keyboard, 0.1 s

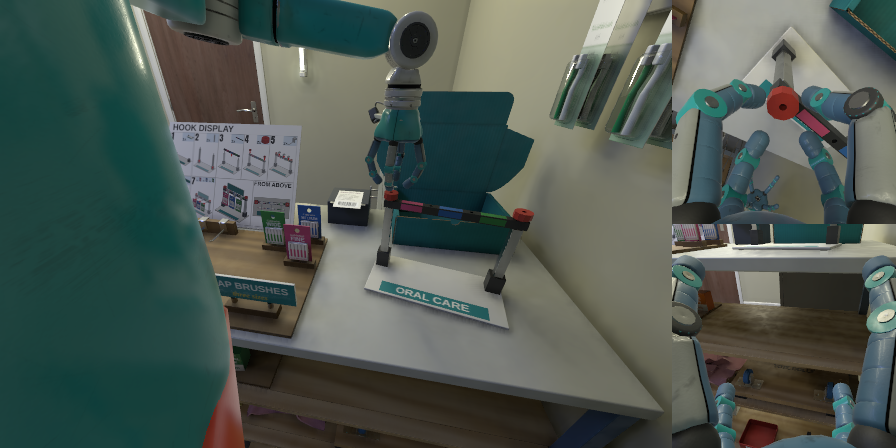R 223 413 -20, -7 -5 100, 68 73 9, 126, tips 0 -73 123, 72 0 123, 0 72 123, -72 0 123. L 110 168 458, 0 100 -1, 39 1 92, 39, tips 0 26 123, 27 0 124, 0 -26 124, -26 0 124. Base. Head 57 30. Camera 1228, 0 50 86, 100 0 0

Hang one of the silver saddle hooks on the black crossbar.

L> z63 thumb 0 17 -3 index 24 0 -8 middle 0 -17 -2 ring -23 0 -6
